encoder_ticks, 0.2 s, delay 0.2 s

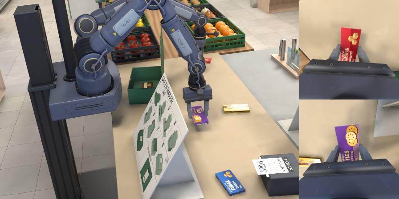R joints -5 50 -28 101 3 28 79, 462 -292 54, 0 0 -100, -100 8 0, 57. L joints 5 71 -7 47 -15 60 -27, 652 269 54, 0 0 -100, -45 -89 0, 49. Torso joints 572. Base. Camera 77 -1595 859, 13 87 -47, 98 -19 -9
1994,2615,1735,3199,2085,2362,2943,57,2110,2855,1968,2587,1874,2732,1742,49,572,0,0,2048

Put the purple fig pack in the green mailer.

1994,2617,1734,3196,2085,2364,2943,51,2110,2856,1969,2583,1875,2733,1741,43,572,-31,-53,2173
